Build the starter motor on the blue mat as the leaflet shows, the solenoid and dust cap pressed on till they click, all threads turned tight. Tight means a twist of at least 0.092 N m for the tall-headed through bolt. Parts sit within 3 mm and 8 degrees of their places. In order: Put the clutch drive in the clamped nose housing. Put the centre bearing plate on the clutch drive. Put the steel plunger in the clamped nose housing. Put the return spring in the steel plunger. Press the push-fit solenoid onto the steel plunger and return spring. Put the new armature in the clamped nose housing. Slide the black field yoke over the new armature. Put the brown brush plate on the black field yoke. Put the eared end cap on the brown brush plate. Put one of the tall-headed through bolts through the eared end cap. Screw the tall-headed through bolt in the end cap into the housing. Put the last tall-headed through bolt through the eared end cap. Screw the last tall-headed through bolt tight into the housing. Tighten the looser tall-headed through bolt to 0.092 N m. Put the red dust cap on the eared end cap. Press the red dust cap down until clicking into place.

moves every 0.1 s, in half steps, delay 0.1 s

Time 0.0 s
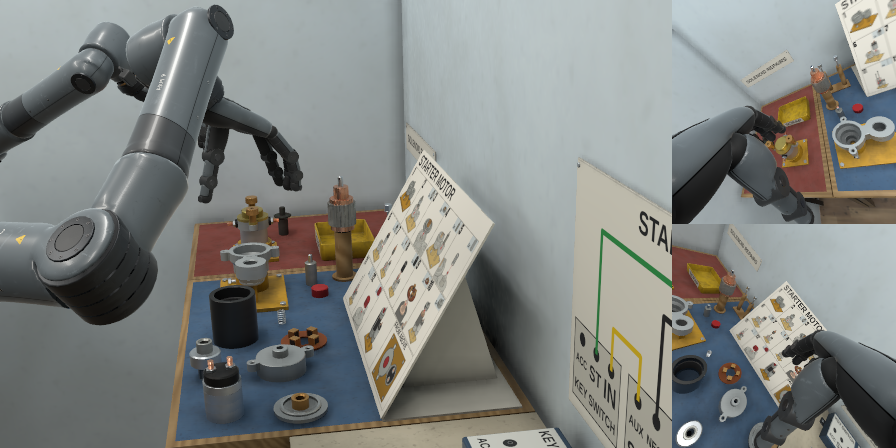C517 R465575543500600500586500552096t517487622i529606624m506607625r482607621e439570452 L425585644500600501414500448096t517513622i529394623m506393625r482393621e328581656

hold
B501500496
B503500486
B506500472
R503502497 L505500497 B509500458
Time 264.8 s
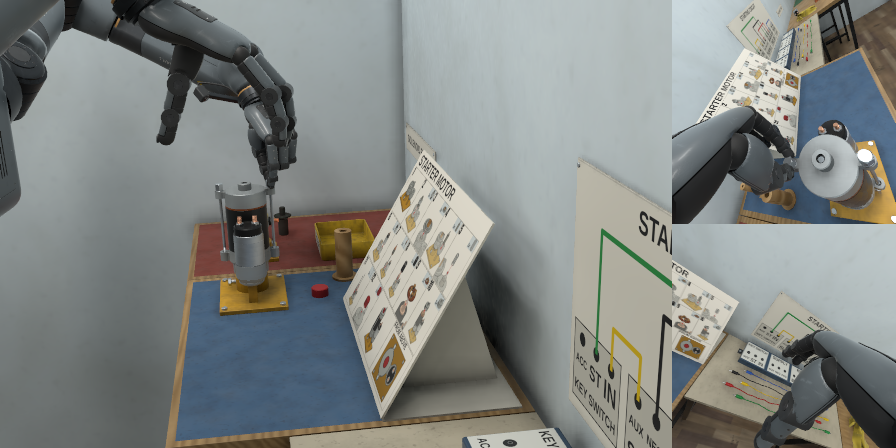C517 R470540467500600500600500494096t517487622i529606623m506607625r482607621e397535408 L466597631500600500448500585000t515464623i524443624m506455563r486458556e377517652

L502500501501520498500
L502500501
hold
hold
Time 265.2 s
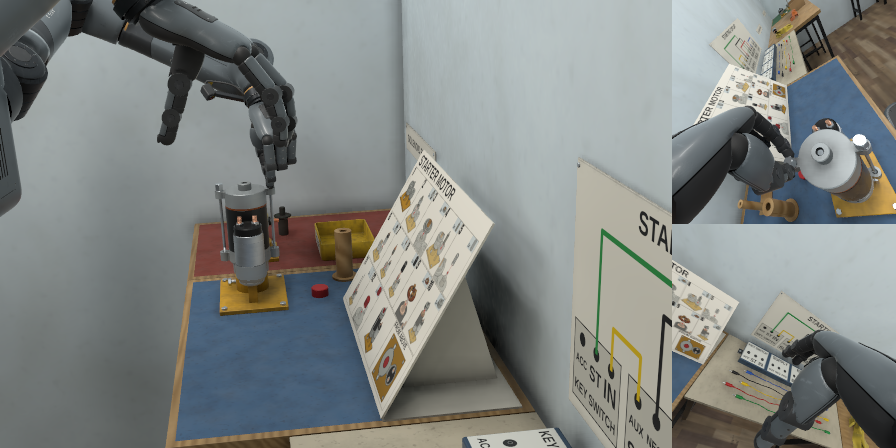C517 R470540467500600500600500494096t517487622i529606623m506607625r482607621e397535408 L466597631500600500458500591000t516464623i524443624m506455563r486458556e379518653

L503500500502528501500
L503500500502556501500
L503500500500566500500
L502500497500568500500
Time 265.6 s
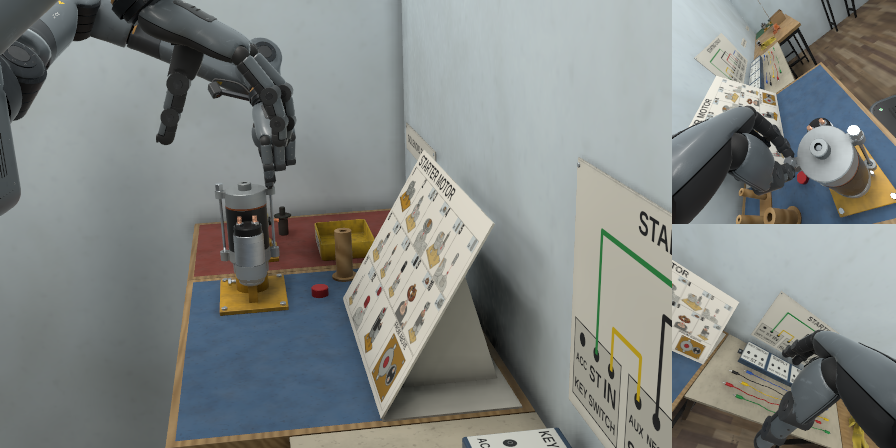C517 R470540467500600500600500494096t517487622i529606623m506607625r482607621e397535408 L466597631500600500484500599000t516464623i524443624m506455563r486458556e386523653

L502500497503568500500
L502502497503566500500
L501502498502566501500e551522488
L501502498502568501500
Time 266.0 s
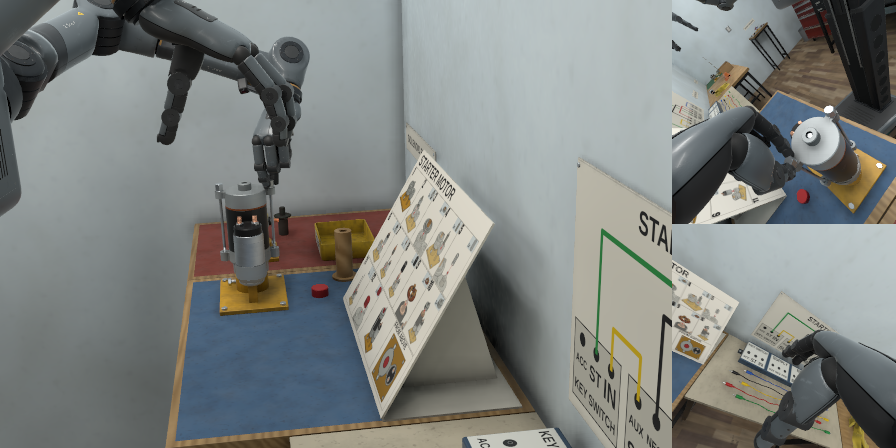C517 R470540467500600500600500494096t517487622i529606623m506607625r482607621e397535408 L466597631500600500533500594000t516464623i524443624m506455563r486458556e397529652

L502502497503568500500
L502502497501562498500
L501502498500538500500
hold
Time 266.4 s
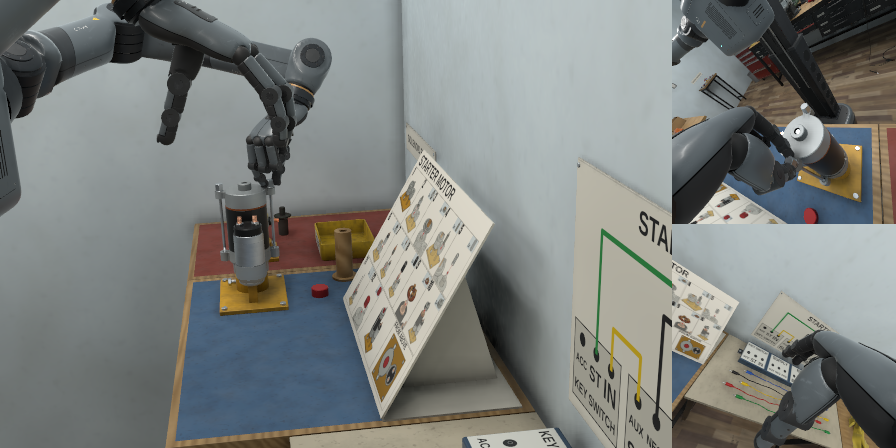C517 R470540467500600500600500494096t517487622i529606623m506607625r482607621e397535408 L466597631500600499572500570000t517464623i524443624m506455563r486458556e404532649

hold
L503502500501502498500
hold
L502500501500500500500
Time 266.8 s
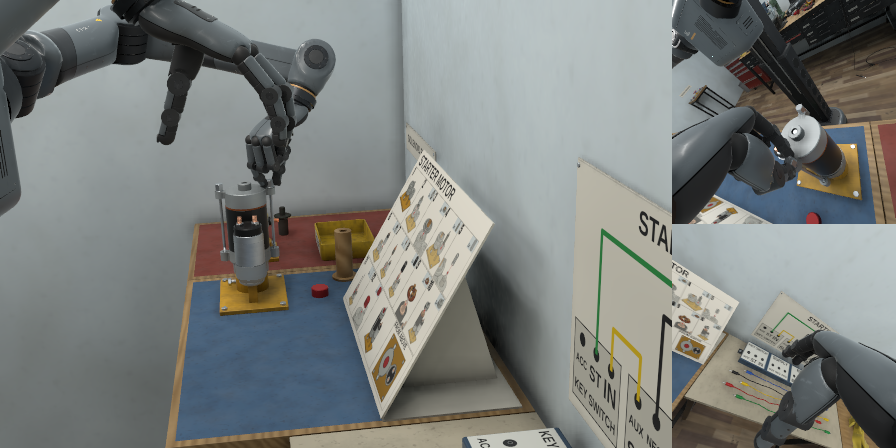C517 R470540467500600500600500494096t517487622i529606623m506607625r482607621e397535408 L466597631500600500574500568000t516464623i524443624m506455563r486458556e404532649

hold
hold
L501500498
Lt506474489i498526487
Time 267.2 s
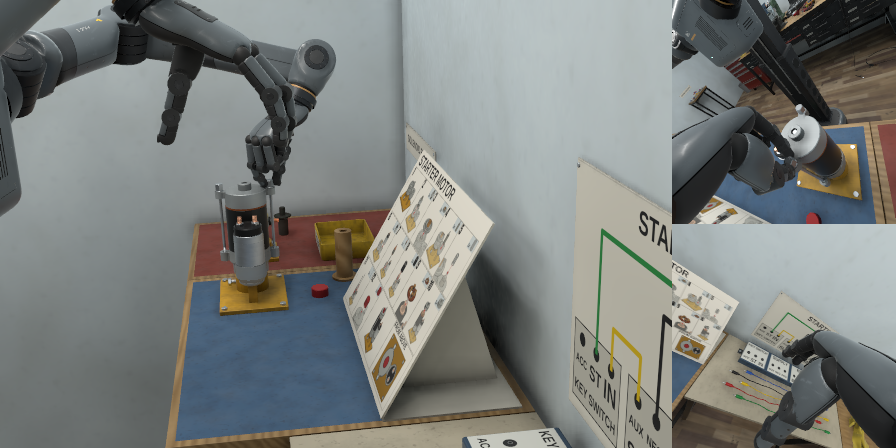C517 R470540467500600500600500494096t517487622i529606623m506607625r482607621e397535408 L466597631499600499574501568000t516464623i524443624m506455563r486458556e404532649

Lt502489497i499511496
L504500498501498498500t500501500i500499500
Li500499500
L502502497501496498500t500501500i500499500
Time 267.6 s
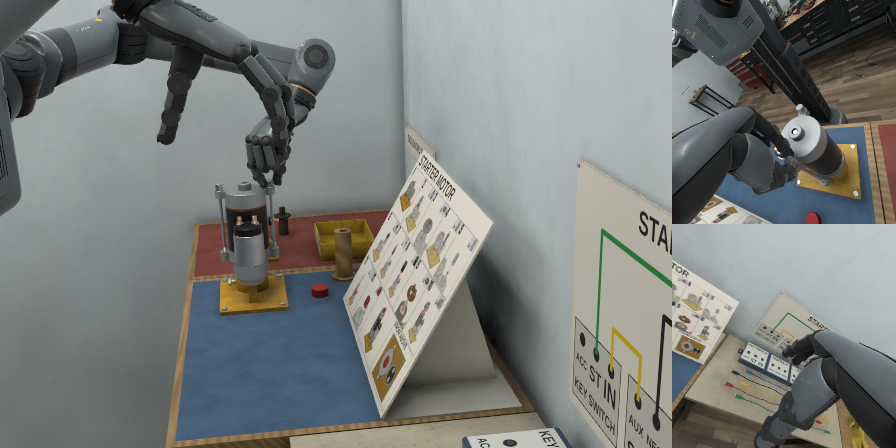C517 R470540467500600500600500494096t517487622i529606623m506607625r482607621e397535408 L466597631500600500573500568001t516466623i525441625m506455563r486458556e404532649

L501502498500490500500t500502500i500499500
L503502500500486500500t500504500i500497500
L502502501500468500500i500496499
L502500501500446500500
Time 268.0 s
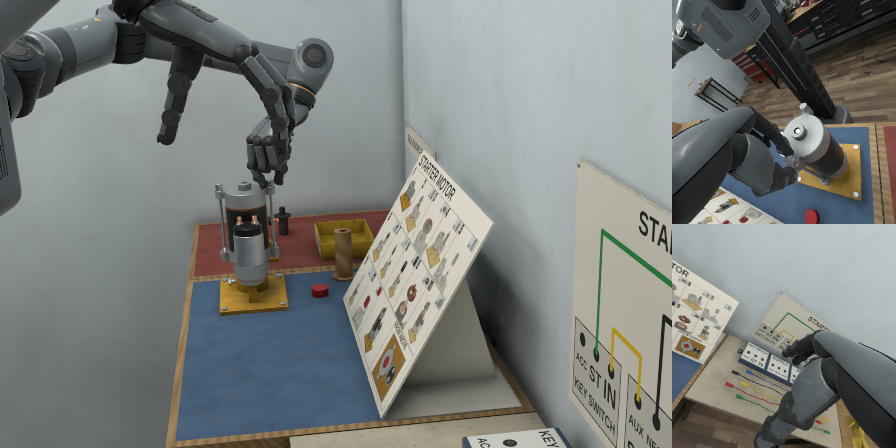C517 R470540467500600500600500494096t517487622i529606623m506607625r482607621e397535408 L466597630500600500562500578005t516469623i525439624m506455563r486458556e402532650

L499500504498428499500i500497500
L499500504498414499500m500500501r500500501
L498498506498408499500t501501500i500500501m500501503r500501503
L499498504497408500500m500501504
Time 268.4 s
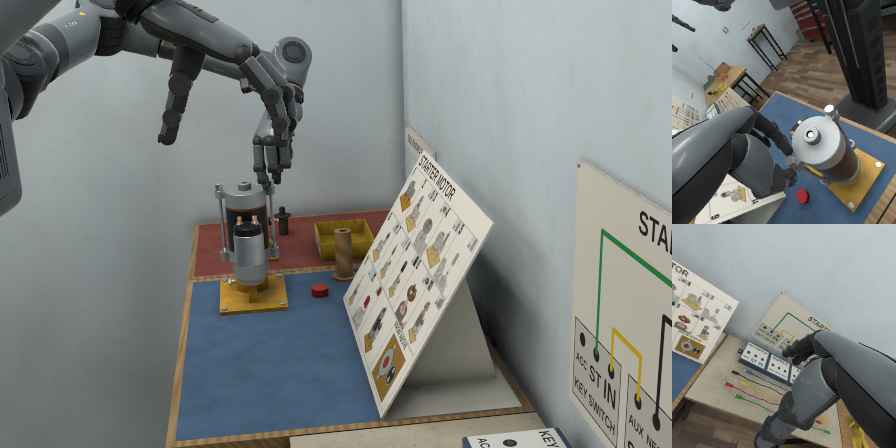C517 R470540467500600500600500494096t517487622i529606623m506607625r482607621e397535408 L466597631500600501506499600008t516470623i525436624m506455564r487458557e390526653

L499498504497408500500m500500506r500501505
L498500503498408499500i500499500m500500506r500501505
L498500503498408499500i500499500m500500506r500501505
L496498505498408499500m500500504r500501504
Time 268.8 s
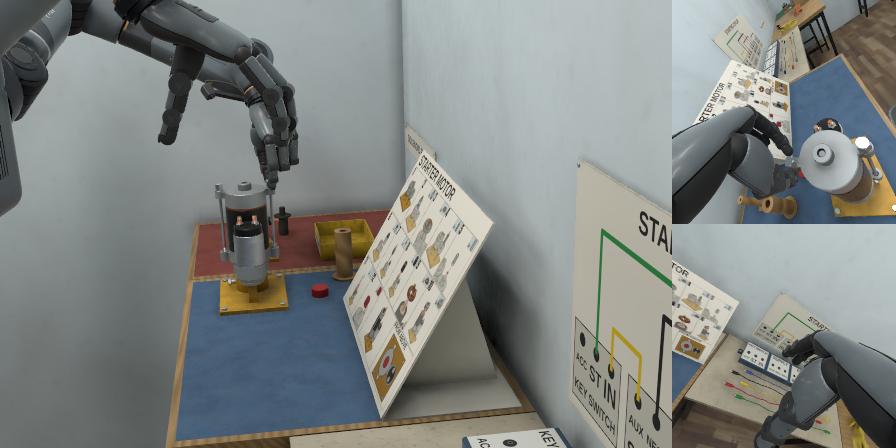C517 R470540467500600500600500494096t517487622i529606623m506607625r482607621e397535408 L466597632499600500440500580008t517471623i525436625m506456572r487459563e375515652

L495498504498408499500m500500503r500500503e447460481
L496500499498412499500r500500502
L498498499500440497500
hold
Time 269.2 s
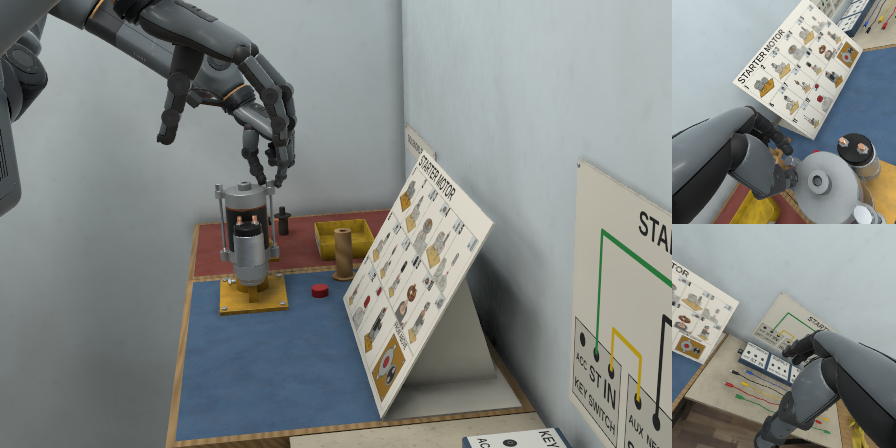C517 R470540467500600500600500494096t517487622i529606623m506607625r482607621e397535408 L465597632500600500405500532008t517471623i525436625m506456575r487460566e367507647

L503500500500496500500
hold
L500500500
hold
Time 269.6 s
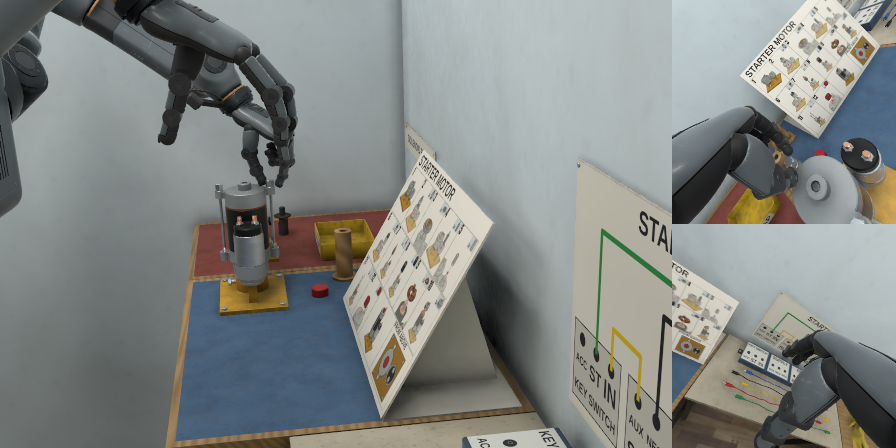C517 R470540467500600500600500494096t517487622i529606623m506607625r482607621e397535408 L466597632500600500405500530008t517471623i525436625m506456575r487460566e367506647

L497498498500488500500t500501501
L496498499500472500500
L497498500500476500500
hold
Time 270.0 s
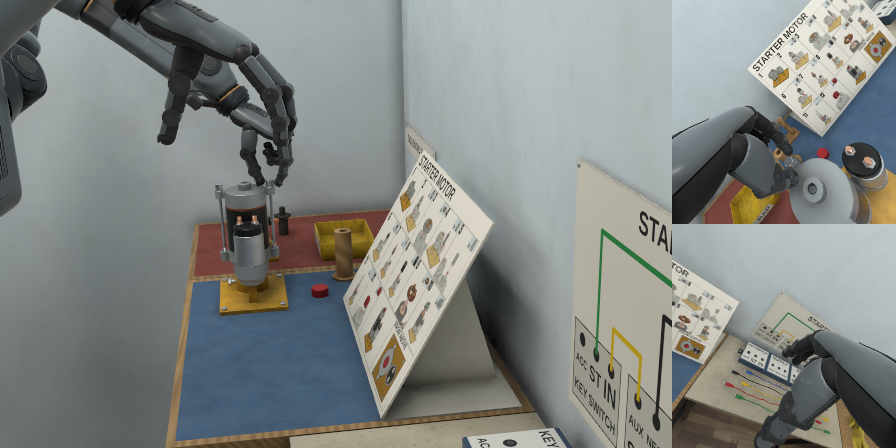C517 R470540467500600500600500494096t517487622i529606623m506607625r482607621e397535408 L465596632500600500401500516009t517472624i525436625m506456575r487460566e368502645

L500500500500498500500
hold
hold
Lt500497500i500501500
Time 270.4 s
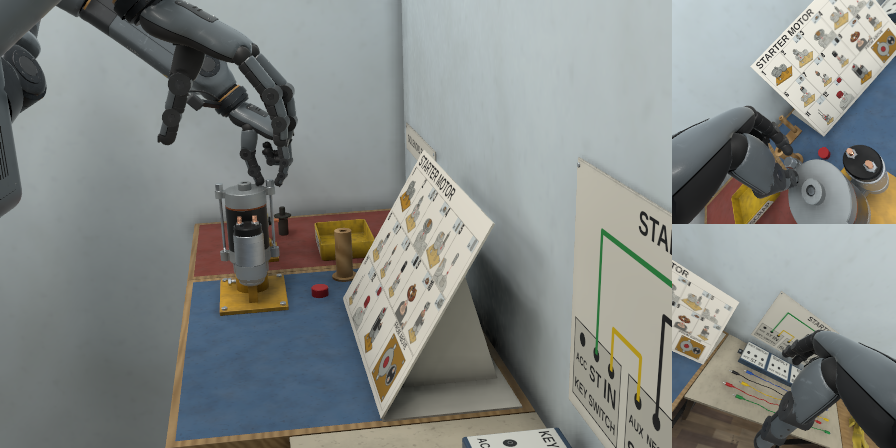C517 R470540467500600500600500494096t517487622i529606623m506607625r482607621e397535408 L465597632500600500401500516009t517472624i525436625m506456575r487460566e368502644

L500500500t500494500i499504500
L502502501500502500500t500494500
L502502501500504500500t500494500i499504500
L500500500500506500500t500499500i499505500
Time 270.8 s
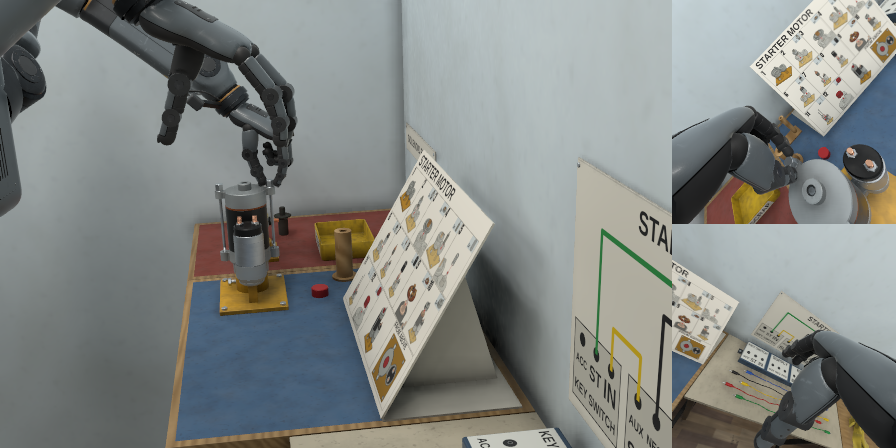C517 R470540467500600500600500494096t517487622i529606623m506607625r482607621e397535408 L465597632500600500401500517002t517467624i525440625m506456575r487460566e368503645

L500500500500506500500
L500500500500506500500t501492498i500506498
L500502500500508500500t503479492i499516492m500500497r500500498
L500502500500524500500t503477492i499518492r500500497
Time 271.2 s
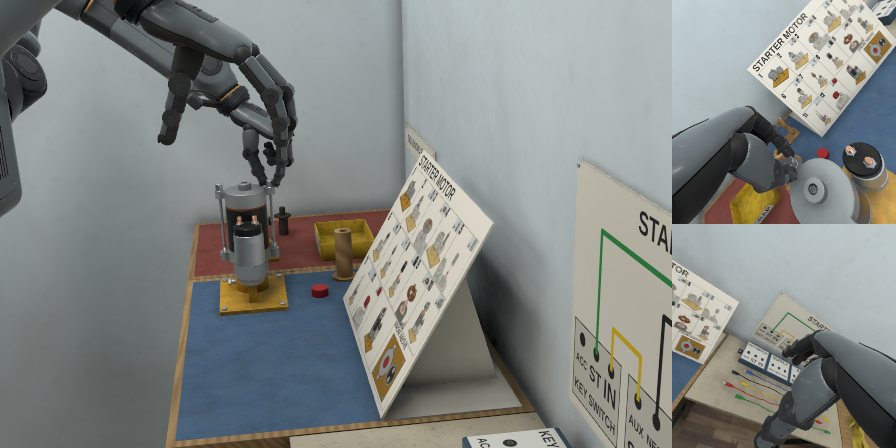C517 R470540467500600500600500494096t517487622i529606623m506607625r482607621e397535408 L465597632500600500403500522000t516465624i524442625m506456574r487460566e367504646

L500500500500542500500t503480493i499516493m500500497
L503500500500550500500t503480493i498518492m500500497r500500497
L503500500502550501500t503480492i498519491m500500497r500500497
L503500500503544500500t503478491i498521490m500500497
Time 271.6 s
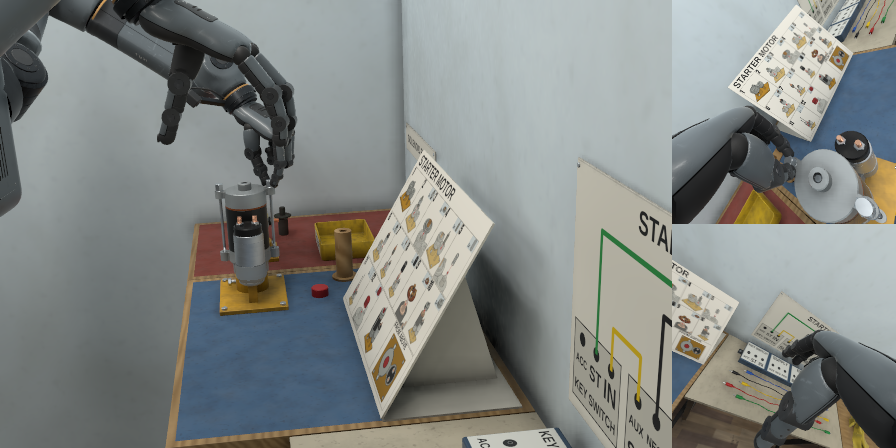C517 R470540467500600500600500494096t517487622i529606623m506607625r482607621e397535408 L465597632500600500416500554000t516464623i525442624m506456570r487460562e369511649

L503500500501540498500t504476490i498523489m500500497r500500497
L503500500500538500500t504473488i498525487m500500497
L503500500500536500500t505470486i498528485m500500497r500499497
L503500500500532500500t506469485i498529484m500500497
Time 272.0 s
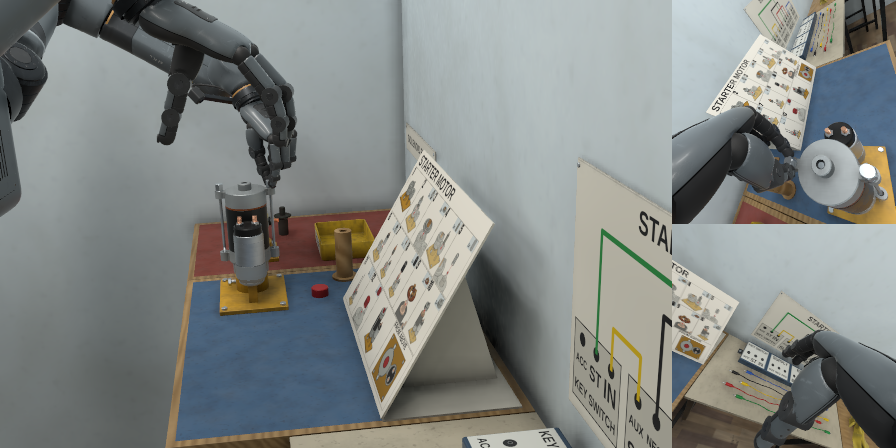C517 R470540467500600500600500494096t517487622i529606623m506607625r482607621e397535408 L466597632500600500435500576000t515463623i524442624m506456566r487459559e373514651

L503500500502528501500r500499498
L503500500502526501500m500499498r500499499
L503500500500524500500
L501500498500524500500
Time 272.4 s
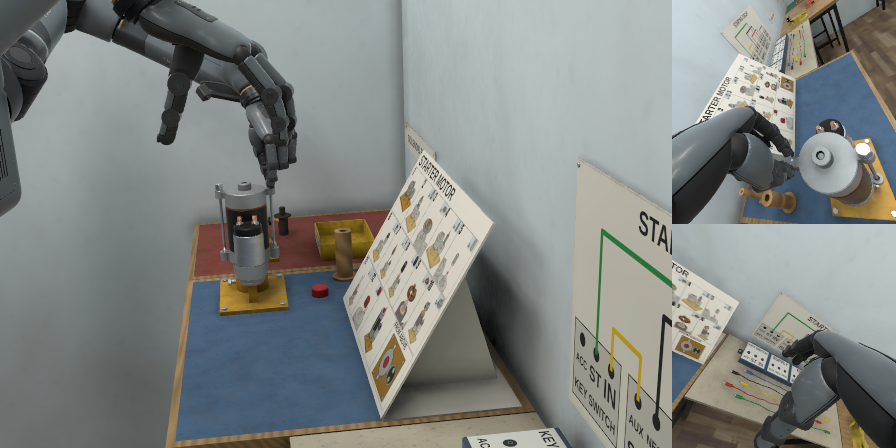C517 R470540467500600500600500494096t517487622i529606623m506607625r482607621e397535408 L466597632500600500452500588000t515463623i524442624m506455563r487458557e377517652

L501500498503524500500
L503500500503516500500
L503500500500504500500
hold
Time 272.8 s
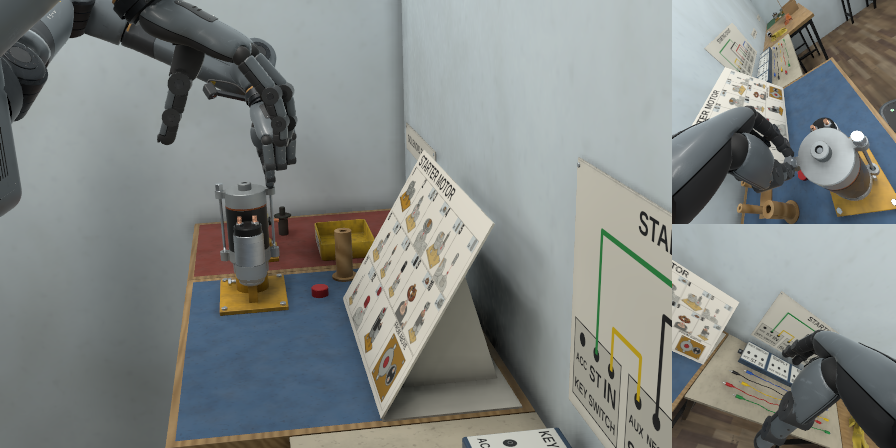C517 R470540467500600500600500494096t517487622i529606623m506607625r482607621e397535408 L466597632500600500462500593000t515463623i524442624m506455563r487458557e379519653

hold
L501500498502516501500
L501500498502530501500
L503500500500522500500
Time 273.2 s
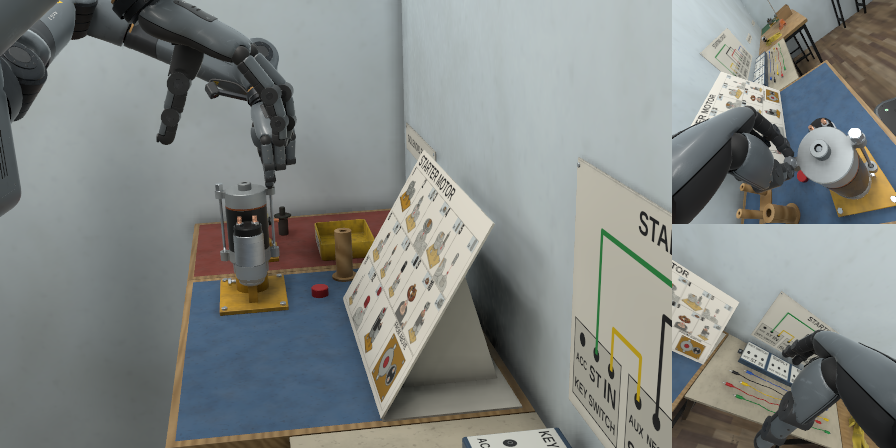C517 R470540467500600500600500494096t517487622i529606623m506607625r482607621e397535408 L466597632500600500473500596000t515463623i524442624m506455563r487458557e382521653

hold
hold
L501500498503514500500
L502500497502530501500
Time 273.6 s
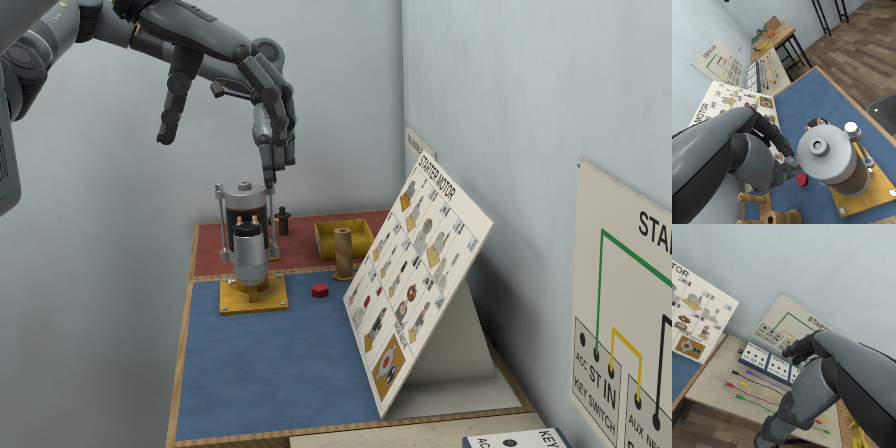C517 R470540467500600500600500494096t517487622i529606623m506607625r482607621e397535408 L466597632500600500480500598000t515463623i524442624m506455563r487458557e384522653

L502500497500534500500
L502500497500534500500
L502500497500534500500
L502500497500532500500
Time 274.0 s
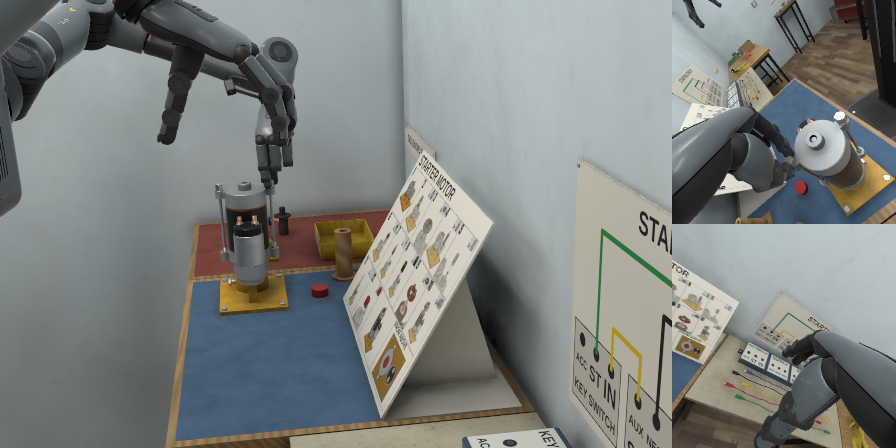C517 R470540467500600500600500494096t517487622i529606623m506607625r482607621e397535408 L466597631500600499506501600000t515463623i524442624m506455563r487458557e389526653

L502500497502518501500t508470485i498530483r500499499
L501500498502506501500
hold
hold
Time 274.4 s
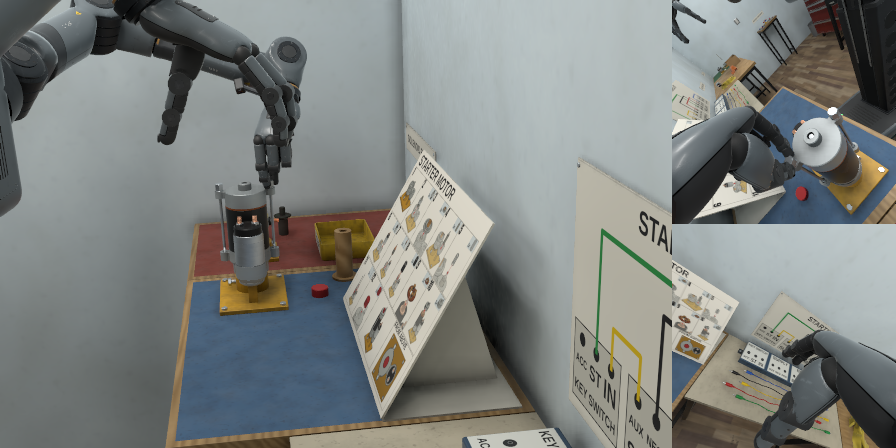C517 R470540467500600500600500494096t517487622i529606623m506607625r482607621e397535408 L466597631500600500514500599000t516463623i524442624m506455563r486457556e391527653

L501500498501516498500e512498497
L500500497501532498500
L501500496500536500500
L501500496502536501500
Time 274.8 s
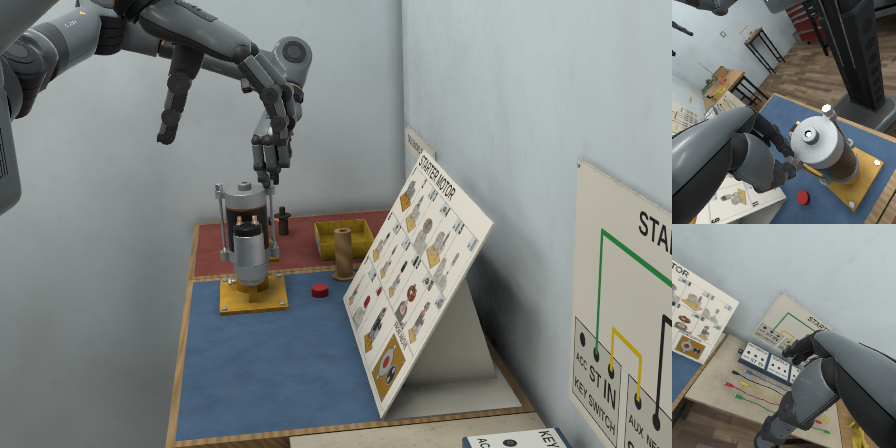C517 R470540467500600500600500494096t517487622i529606623m506607625r482607621e397535408 L466597631500600500532500595000t518464623i524442624m506455563r486457556e395528652

L500500497502536501500
L500500497500536500500
L500500497500528500500
L500500497500518500500
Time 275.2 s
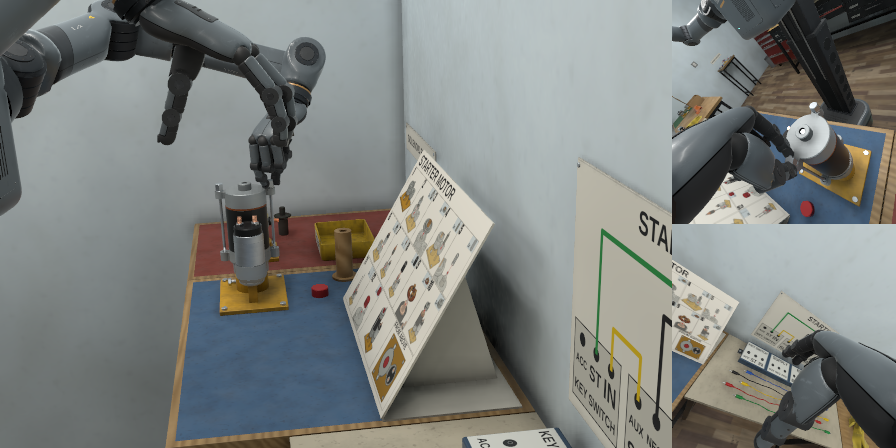C517 R470540467500600500600500494096t517487622i529606623m506607625r482607621e397535408 L466597631500600500556500583000t519464623i525442624m506455563r486457556e400531651

L500500497500514500500
L498500499502512501500t503468485
L498500499503512500500
L498500499500512500500
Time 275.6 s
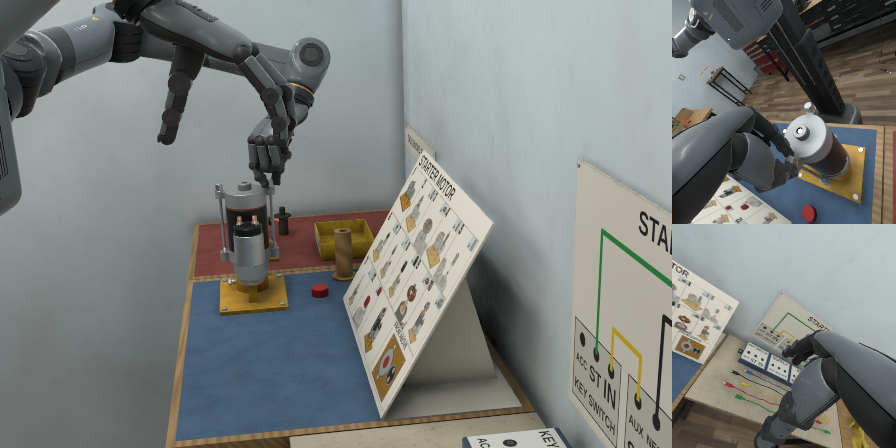C517 R470540467500600500600500494096t517487622i529606623m506607625r482607621e397535408 L466597631500600500562500578000t519464623i525442624m506455563r486457556e402531650

L500500500500498500500
hold
hold
hold
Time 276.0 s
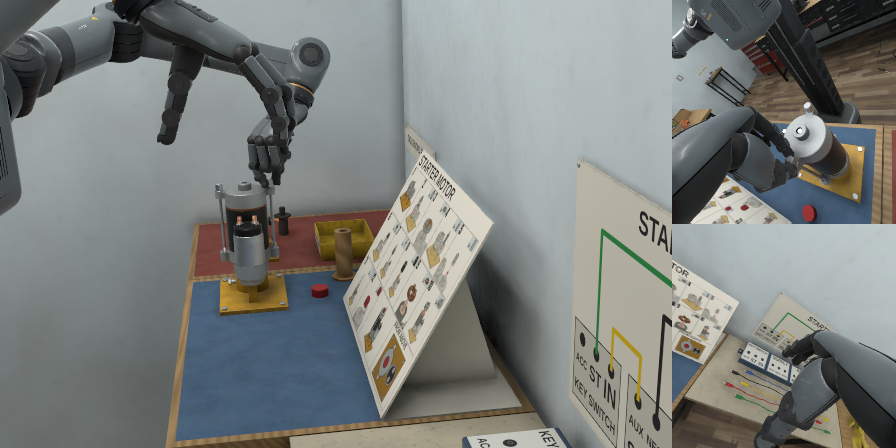C517 R470540467500600500600500494096t517487622i529606623m506607625r482607621e397535408 L466597631500600500561500579000t519464623i525442624m506455563r486457556e402531650

hold
Lt502470486i498528485
Lt501485495i499514494
Lt500501500i500500501
Li500499500
Lt500501500i500499500
Lt500501500i500499499
Lt500503500i500497500
Lt499507500i500494500m500501505r500502504
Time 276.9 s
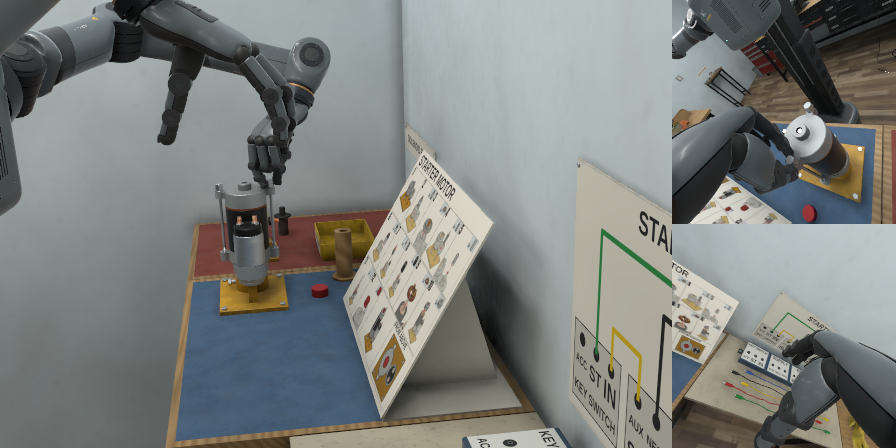C517 R470540467500600500600500494096t517487622i529606623m506607625r482607621e397535408 L466597631500600500561500579004t519467624i525439624m506455563r486457556e402531650

Li501493500m500502507r500501505
Lt499504500i501493500m500501508r500500506
Li500497500m500500506r500501506
Lt499499500i500500501m500499504
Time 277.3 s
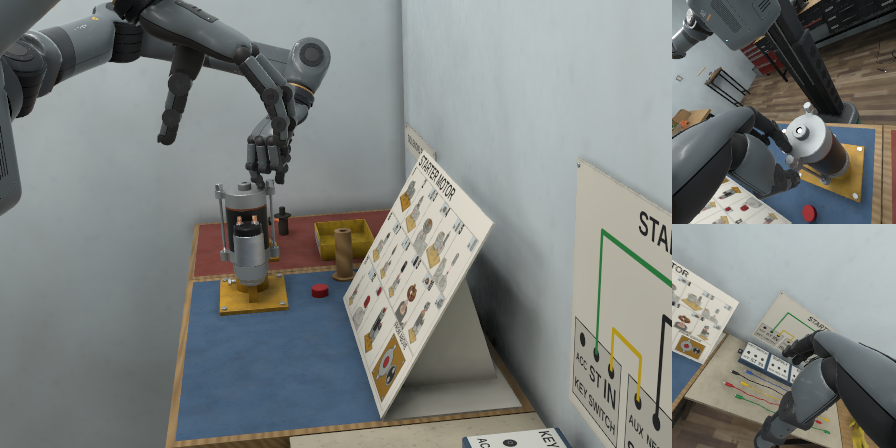C517 R470540467500600500600500494096t517487622i529606623m506607625r482607621e397535408 L466597631500600500561500579013t518473624i526431625m506457572r487458563e402531650

Lm500500503r500502504
Li500502500m500500502
L500500500
L500496500
L500492500i500501500
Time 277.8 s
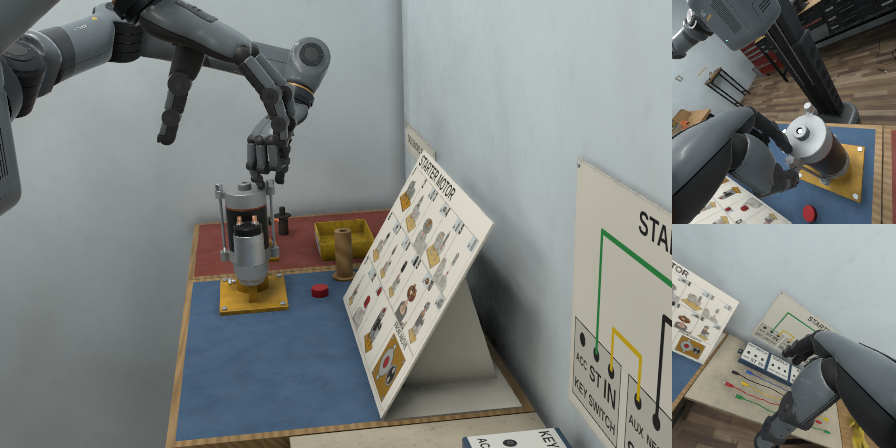C517 R470540467500600500600500494096t517487622i529606623m506607625r482607621e397535408 L466596631500600500561500579011t517472624i525433625m506456575r487460567e402531650

L499482502500476500500i500501500
L500472503500440500500
L499468504497418500500i500501500
L498470506497412500500
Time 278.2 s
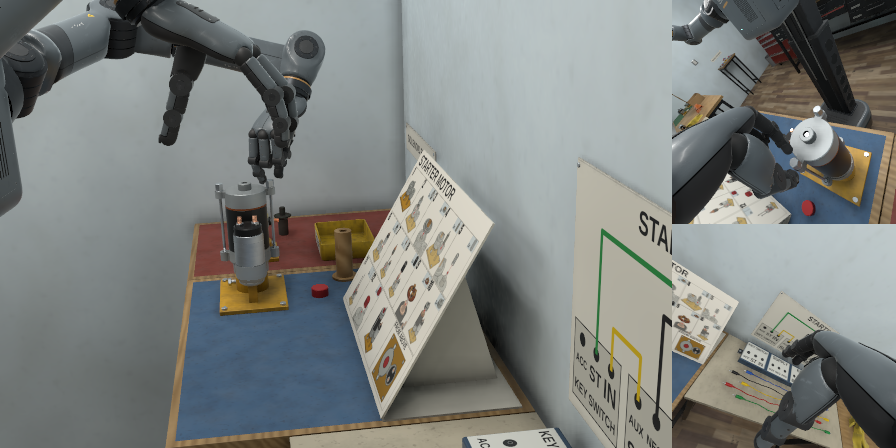C517 R470540467500600500600500494096t517487622i529606623m506607625r482607621e397535408 L466592631500600501536499593010t517472624i525434625m506456575r487460567e394527652

L498476506498410499500
L498478503498410499500
L498484503498434499500
L499492502498470499500
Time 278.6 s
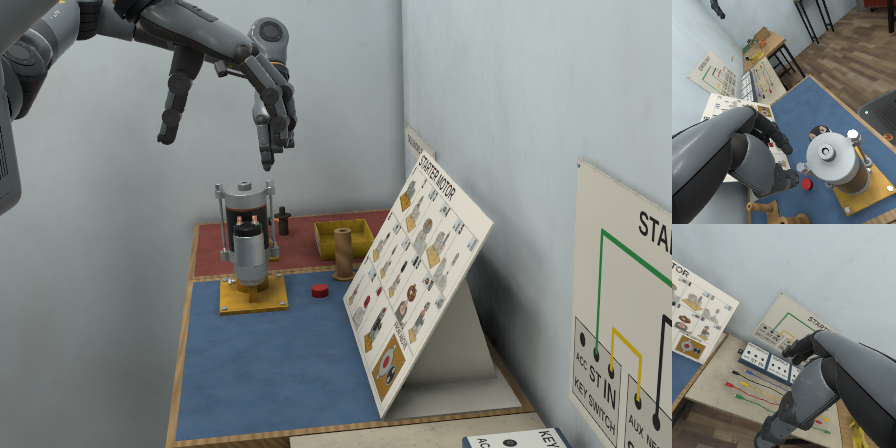C517 R470540467500600500600500494096t517487622i529606623m506607625r482607621e397535408 L466587632500600500471499596010t517472624i525435625m506456575r487460567e378517652

hold
hold
hold
hold
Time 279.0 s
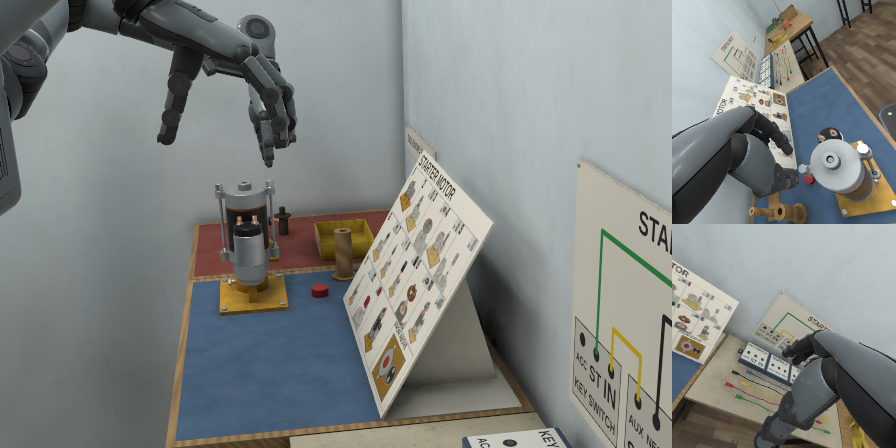C517 R470540467500600500600500494096t517487622i529606623m506607625r482607621e397535408 L466587632500600500464500593010t517472624i525435625m506456575r487460567e378517652

hold
L498498499
hold
hold
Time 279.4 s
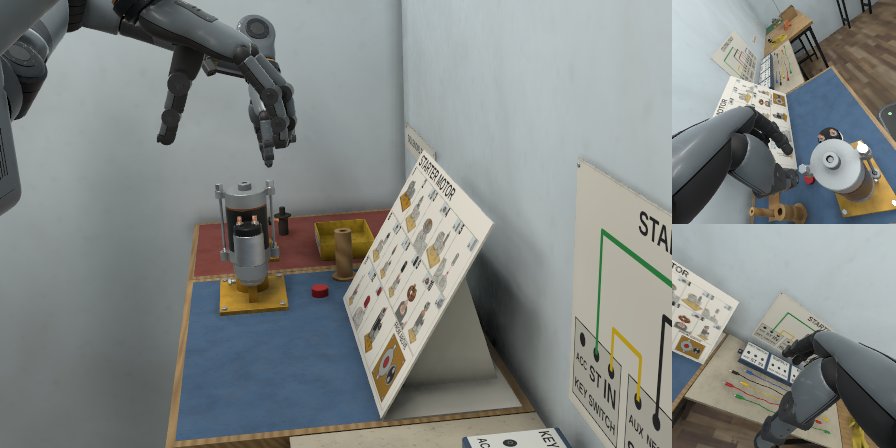C517 R470540467500600500600500494096t517487622i529606623m506607625r482607621e397535408 L466586632500600500464500593010t517472624i525435625m506456575r487460567e378516652

L513500492500506500500t500503500i500497500
L530504483500510500500t500509500i501491500
L549526474502516501500t500509500
L561550468502520501500
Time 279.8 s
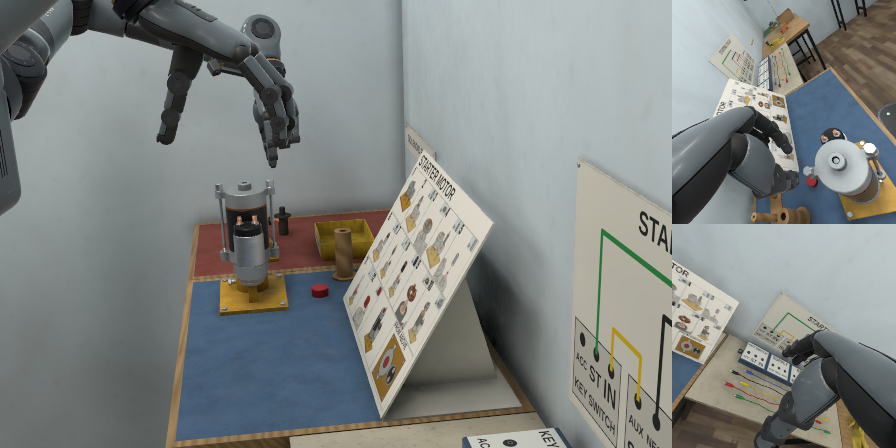C517 R470540467500600500600500494096t517487622i529606623m506607625r482607621e397535408 L470587630500600500469500595018t517477624i526430625m506456575r487460567e385522653

L560570470500520500500
L551582475500518500500i500499500e571554488
L536590482501512498500e558546486
L524592485501508498500
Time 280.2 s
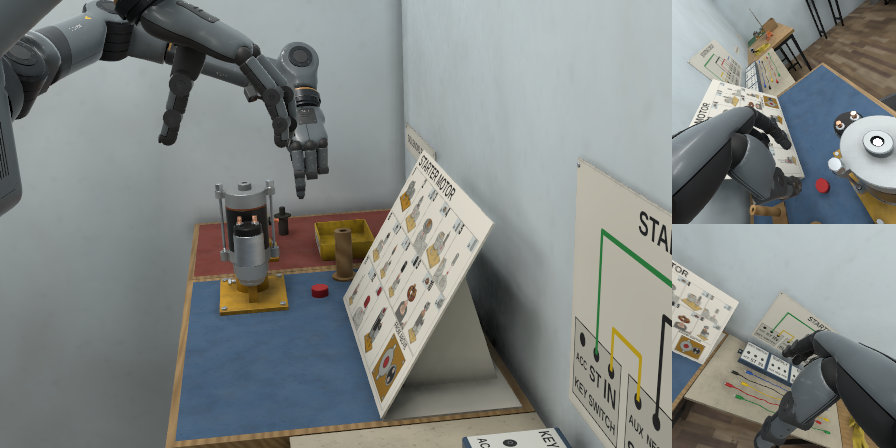C517 R471540467500600500600500494096t517487622i529606623m506607625r482607621e397535407 L482604624499600500484500599024t517481624i526426625m506456575r487460567e401534651

L514596491501506498500
L511598496
L507594498
L504584498500500500500
